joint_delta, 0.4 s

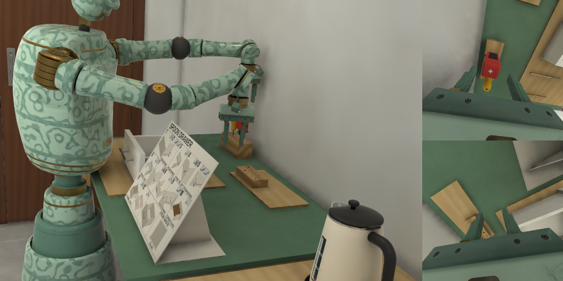R joints 82 2 -58 50 108 -134 -12, 595 -66 204, -3 -2 -100, -98 -20 3, 41. L joints 103 39 -96 44 -122 113 -96, 610 421 251, -1 1 -100, -90 -44 0, 68. Torso joints 342. Base. Camera 646 -1570 644, -8 96 -28, 99 10 7

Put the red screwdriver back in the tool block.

R500500500500500500500500 L504498497496500505496500 B500500500
